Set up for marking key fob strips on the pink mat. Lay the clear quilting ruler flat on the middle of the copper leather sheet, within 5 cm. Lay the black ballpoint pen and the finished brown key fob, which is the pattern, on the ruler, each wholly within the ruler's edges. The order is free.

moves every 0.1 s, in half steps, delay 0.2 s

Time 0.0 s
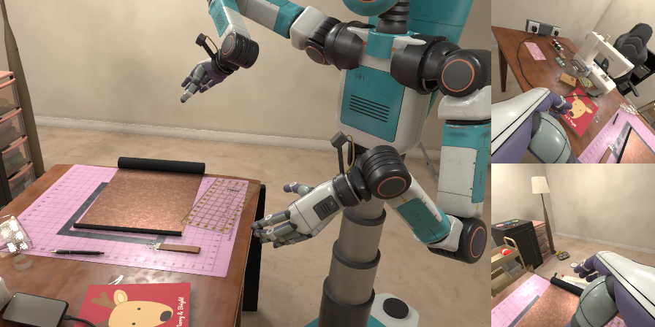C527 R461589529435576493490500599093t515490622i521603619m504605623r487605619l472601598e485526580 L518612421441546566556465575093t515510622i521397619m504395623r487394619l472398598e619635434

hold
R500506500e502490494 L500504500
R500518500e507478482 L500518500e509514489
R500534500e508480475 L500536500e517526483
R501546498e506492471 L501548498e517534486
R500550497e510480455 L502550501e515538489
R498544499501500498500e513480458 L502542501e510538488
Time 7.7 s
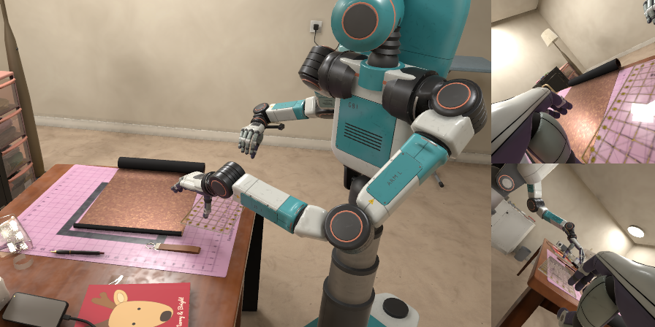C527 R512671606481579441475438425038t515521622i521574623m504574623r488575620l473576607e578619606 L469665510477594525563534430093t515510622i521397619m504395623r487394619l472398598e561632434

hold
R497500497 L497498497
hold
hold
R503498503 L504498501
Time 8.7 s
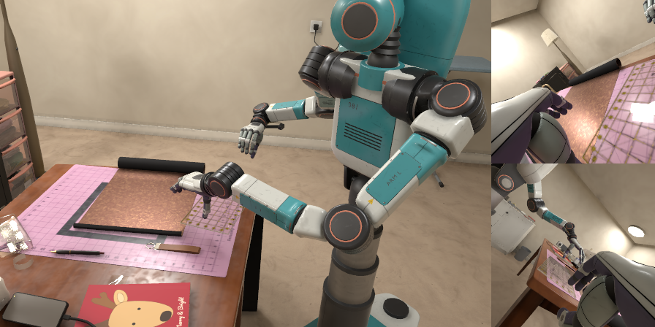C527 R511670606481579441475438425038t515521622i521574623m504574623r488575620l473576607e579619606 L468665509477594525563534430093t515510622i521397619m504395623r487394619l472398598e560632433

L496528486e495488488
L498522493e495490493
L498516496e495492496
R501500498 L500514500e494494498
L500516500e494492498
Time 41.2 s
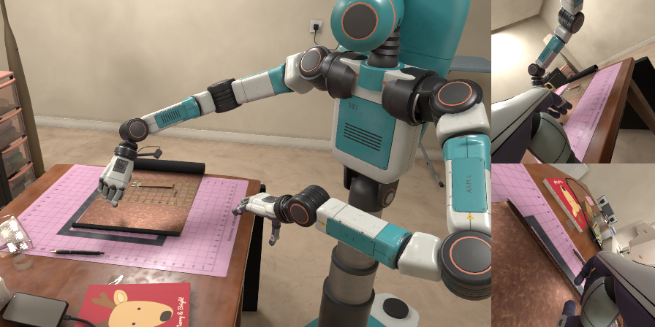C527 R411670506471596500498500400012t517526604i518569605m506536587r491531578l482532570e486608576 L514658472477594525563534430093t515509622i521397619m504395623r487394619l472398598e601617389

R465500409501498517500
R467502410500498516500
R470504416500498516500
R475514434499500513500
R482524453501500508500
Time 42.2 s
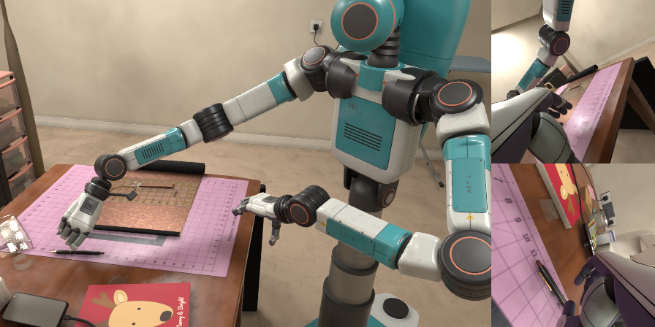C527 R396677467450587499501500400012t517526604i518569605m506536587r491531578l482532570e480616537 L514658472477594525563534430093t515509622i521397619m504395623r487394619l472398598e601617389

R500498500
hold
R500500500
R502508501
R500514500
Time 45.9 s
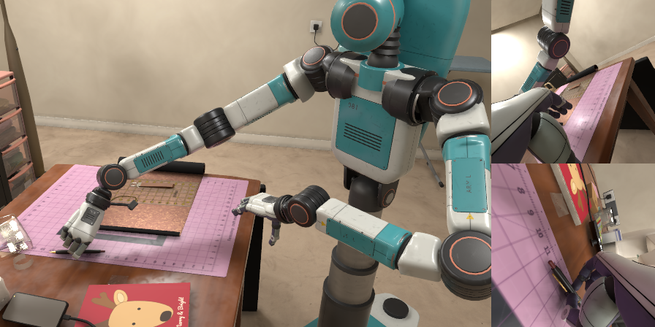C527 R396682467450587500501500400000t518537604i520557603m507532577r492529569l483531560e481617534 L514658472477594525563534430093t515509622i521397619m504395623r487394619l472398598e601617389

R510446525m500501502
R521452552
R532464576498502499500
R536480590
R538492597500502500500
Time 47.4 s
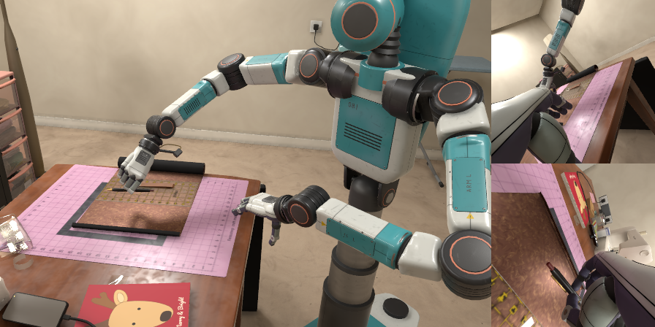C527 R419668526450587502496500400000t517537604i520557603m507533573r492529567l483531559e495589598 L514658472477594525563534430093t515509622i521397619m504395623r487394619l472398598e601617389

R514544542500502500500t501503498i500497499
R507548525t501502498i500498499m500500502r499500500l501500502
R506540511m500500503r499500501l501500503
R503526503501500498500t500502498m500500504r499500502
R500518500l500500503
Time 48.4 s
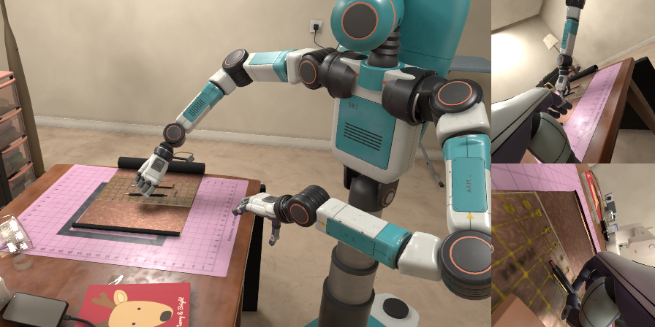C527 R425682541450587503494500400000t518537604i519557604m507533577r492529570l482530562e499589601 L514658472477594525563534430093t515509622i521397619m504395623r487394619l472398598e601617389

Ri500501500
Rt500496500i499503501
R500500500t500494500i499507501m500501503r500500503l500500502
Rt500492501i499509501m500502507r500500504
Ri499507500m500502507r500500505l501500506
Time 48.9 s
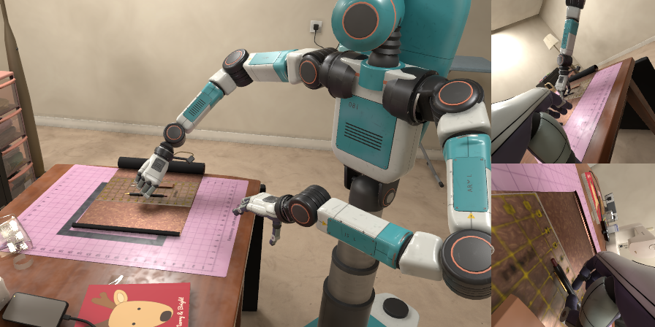C527 R425682541450587503494500400000t518534604i519560604m507533575r492529569l482531560e499589601 L514658472477594525563534430093t515509622i521397619m504395623r487394619l472398598e601617389

Rt499497500i499505500m500502507r500502506l500502507
Ri499502500m499501505l500502507
Rm499501504
Rr499501501
Rl500500502
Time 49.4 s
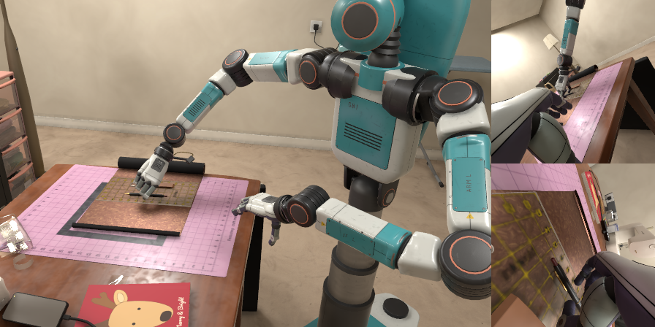C527 R425682541450587503494500400011t517527605i517569605m507536584r492531576l482532568e499589601 L514658472477594525563534430093t515509622i521397619m504395623r487394619l472398598e600617389

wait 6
R501484498t500498500i500502500
R503468500t500495501i500505500
R503462503t499492502i499508500
R503464505t498490503i498510503
R506466505t498489506i498509507
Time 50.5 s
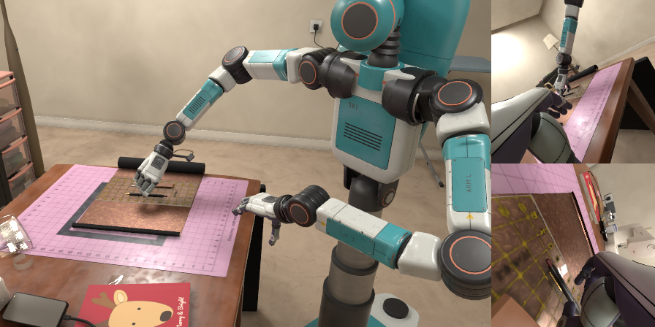C527 R425679541450587503494500400014t517525605i517571605m506536586r491532578l482532570e498586601 L514658472477594525563534430093t515509622i521397619m504395623r487394619l472398598e601617389

R503470505i499505507
R501480508i499505505
R501488511t500497503i500503502
R501492514i500502501
R501492514
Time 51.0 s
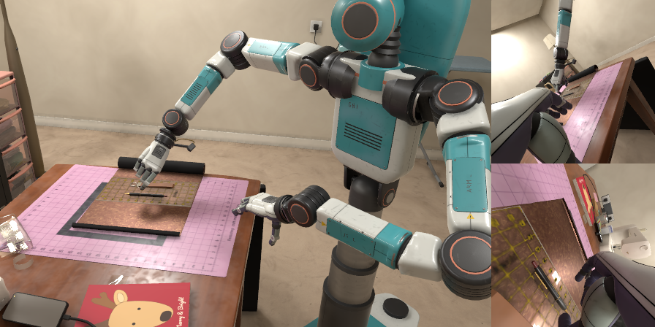C527 R426671542450587503494500400033t515512611i515583613m506536586r491532578l482532570e497574602 L514658472477594525563534430093t515509622i521397619m504395623r487394619l472398598e601617389

R499490513
R501492514
R500494516
R499492513
R501492511
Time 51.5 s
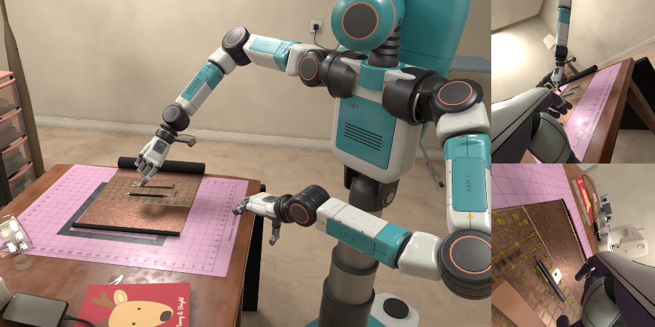C527 R426669546450587503494500400036t515510613i515585614m506536586r491532578l482532570e498572603 L514658472477594525563534430093t515509622i521397619m504395623r487394619l472398598e600617389

R501492511
R499492513
R500492516
R500492524
R497490540
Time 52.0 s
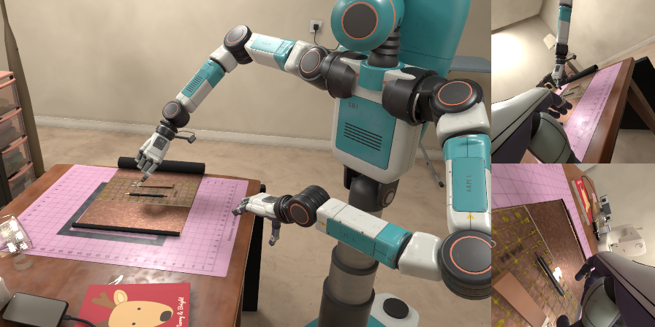C527 R425667549450587503494500400036t515510613i515585614m506536586r491532578l482532570e500571604 L514658471477594525563534430093t515509622i521397619m504395623r487394619l472398598e601617389

R495486551
R497486558
R494484574
R491480590
R491480598
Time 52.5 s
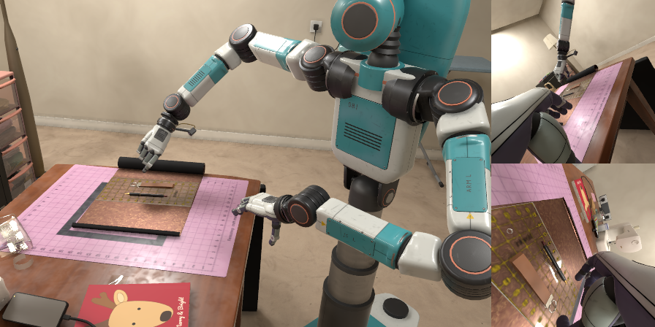C527 R424664561450587503494500400036t515510613i515585614m506536586r491532578l482532570e504570608 L514658472477594525563534430093t515509622i521397619m504395623r487394619l472398598e601617389

R493480594
R493482578
R494486561
R497492537
R499496513
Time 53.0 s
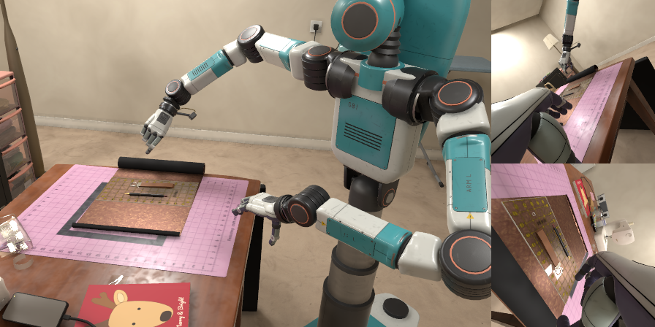C527 R422659585450587503494500400036t515510613i515585614m506536586r491532578l482532570e511571612 L514658472477594525563534430093t515509622i521397619m504395623r487394619l472398598e601617389

hold
hold
hold
hold
hold
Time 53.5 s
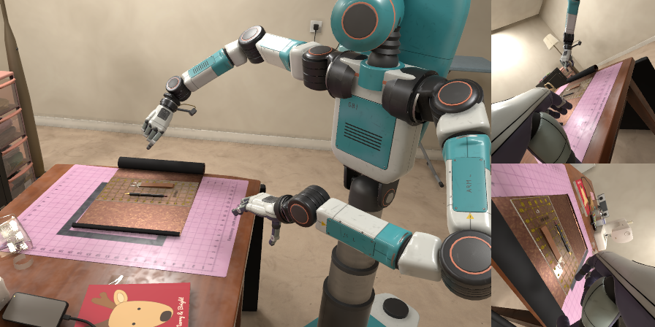C527 R422658590450587503494500400036t515510613i515585614m506536586r491532578l482532570e511572612 L514658472477594525563534430093t515509622i521397619m504395623r487394619l472398598e601617389

hold
hold
hold
R500500500
hold
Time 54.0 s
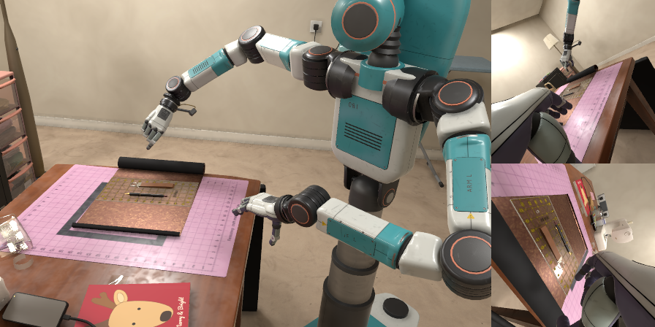C527 R422658590450587503494500400036t515510613i515585614m506536586r491532578l482532570e511572612 L514658472477594525563534430093t515509622i521397619m504395623r487394619l472398598e601617389

hold
hold
hold
hold
hold
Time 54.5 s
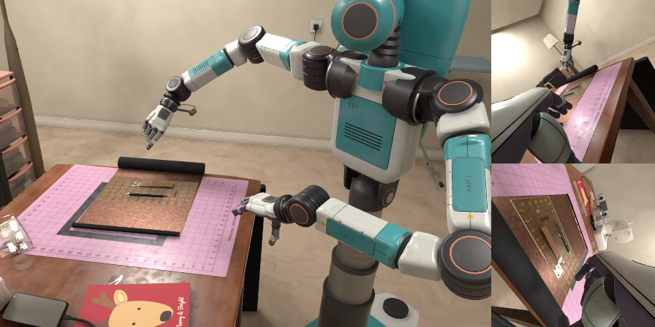C527 R422658590450587503494500400036t515510613i515585614m506536586r491532578l482532570e511572612 L514658472477594525563534430093t515509622i521397619m504395623r487394619l472398598e601617389

hold
hold
hold
hold
hold
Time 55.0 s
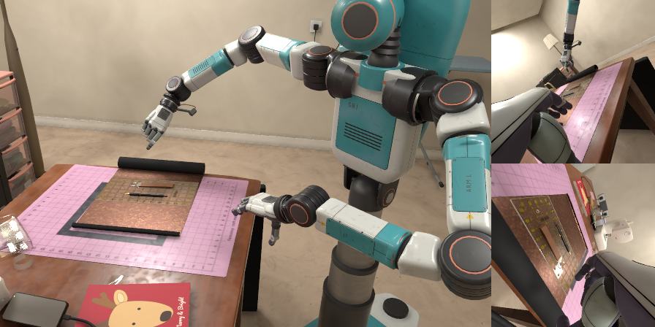C527 R422658590450587503494500400036t515510613i515585614m506536586r491532578l482532570e511572612 L514658472477594525563534430093t515509622i521397619m504395623r487394619l472398598e600617389

done
